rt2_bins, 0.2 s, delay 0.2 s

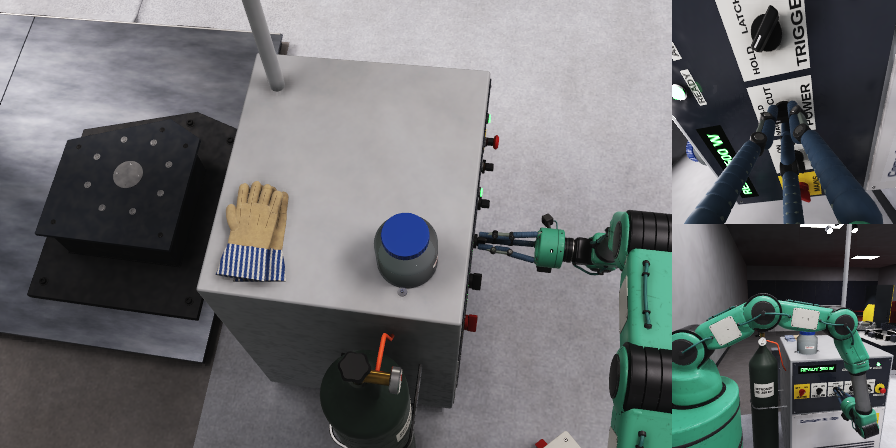R 735 -283 790, 70 71 0, 37 -36 -86, 19. Camera 179 316 2698, 39 -15 -91, -57 -81 -11

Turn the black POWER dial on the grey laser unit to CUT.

0 127 129 127 180 177 134 236
